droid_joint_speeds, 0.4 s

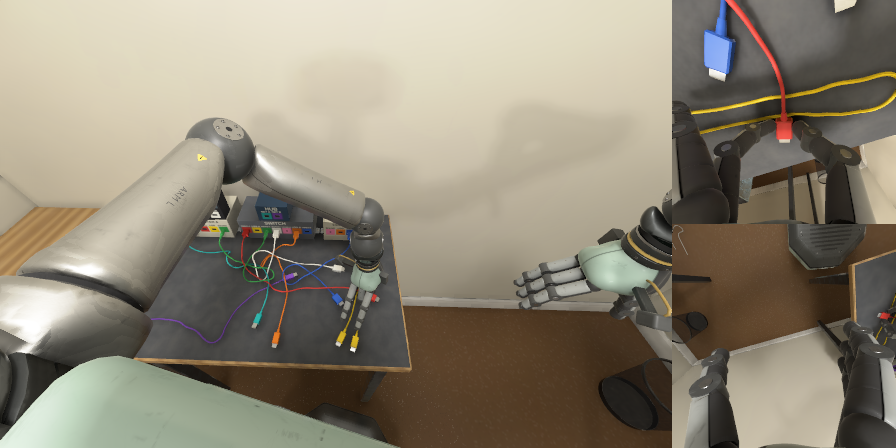R joints 144 57 -139 125 -74 21 59, 424 -331 275, 0 0 -100, 0 100 0, 126, tips 0 -75 145, 23 74 147, 0 74 147, -23 74 147. L joints 91 12 -123 93 -50 2 -28, 480 12 19, -3 -13 -99, 94 -33 1, 17, tips 0 19 145, 23 -102 130, 0 -16 147, -23 -103 129. Torso joints 796. Base. Camera 131 18 699, 64 17 -75, 25 -97 0

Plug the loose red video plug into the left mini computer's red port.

[0.02, 0.00, -0.02, 0.01, 0.00, 0.01, 0.00, 0.00, 0.000, 0.000, 0.000, 0.000, 0.000, 0.000, 0.000, 0.000, 0.000, 0.000, 0.000, 0.000, 0.08, 0.01, 0.00, 0.07, -0.01, 0.03, 0.05, 1.00, 0.000, -0.026, -0.012, 0.000, 0.023, 0.020, 0.000, 0.038, -0.018, 0.000, 0.019, 0.015, -0.003, -0.001, 0.000, 0.002]
